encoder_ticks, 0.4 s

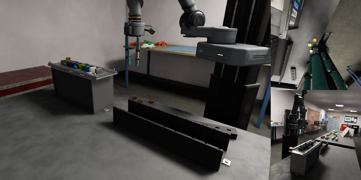R joints 43 -38 24 118 -12 45 -24, 492 -136 215, 0 0 -100, 12 -99 0, 42. Torso joints 806. Base. Camera 820 714 408, -34 -87 -36, -93 36 2
2538,1614,2322,3389,1914,2556,1780,42,806,0,0,2048

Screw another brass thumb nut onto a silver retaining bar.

2568,1573,2488,3437,1984,2308,1659,42,806,0,0,2048
